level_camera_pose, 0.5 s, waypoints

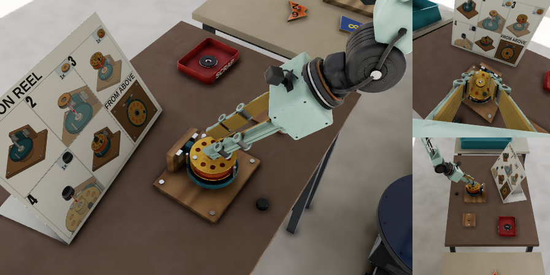R 29 621 520, -70 71 9, 13 0 99, 41. Camera 760, 1 76 65, 100 -1 0
R507655380430571509513500599041

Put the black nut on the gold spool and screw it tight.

R516651374447585508517501599045
